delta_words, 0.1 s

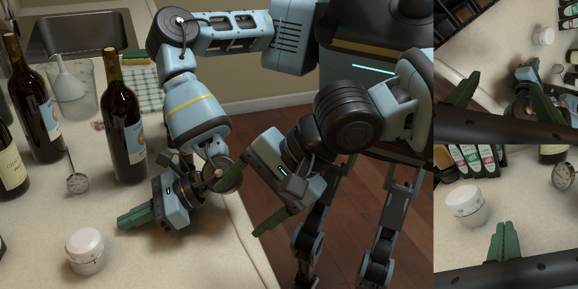R -177 555 484, -90 40 -19, -20 1 98, 1. L 35 424 400, -59 81 5, -66 -51 55, 78. Camera 574, 0 61 79, 100 0 0

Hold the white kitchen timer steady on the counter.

R right 5 up 3 near 17 ccw 2 open 40 L left 1 up 9 near 14 tipaway 3 cw 3 tipright 1
